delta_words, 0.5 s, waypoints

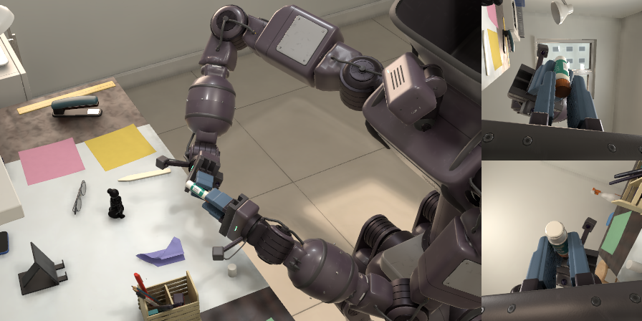R -96 1034 1143, 3 -25 -97, -42 88 -23, 17. L -71 1037 1109, -79 -26 55, 26 -96 -8, 17. Camera 1198, 0 64 77, 100 1 0

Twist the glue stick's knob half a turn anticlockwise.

R right 0 tipaway 0 close 8 L right 0 tipnear 24 ccw 8 tipleft 16 close 17
